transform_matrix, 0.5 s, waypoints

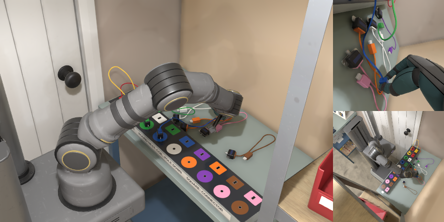R 565 24 902, 45 0 -89, 15 99 8, 1, tips 13 30 105, 13 49 106, 6 37 54. Base. Camera -250 -710 1838, 48 59 -65, 78 -62 1
matrix: -0.879 0.146 0.453 0.565 0.165 0.986 0.001 0.024 -0.447 0.076 -0.891 0.902; gripper: 0.001; thumb: 0.013 0.030 0.105; index: 0.013 0.049 0.106; middle: 0.006 0.037 0.054
base: 0.000 0.000 0.000

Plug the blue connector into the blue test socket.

matrix: -0.986 0.119 0.116 0.545 0.122 0.992 0.014 0.015 -0.114 0.028 -0.993 0.982; thumb: 0.014 0.042 0.101; index: 0.015 0.038 0.102; middle: 0.006 0.038 0.053
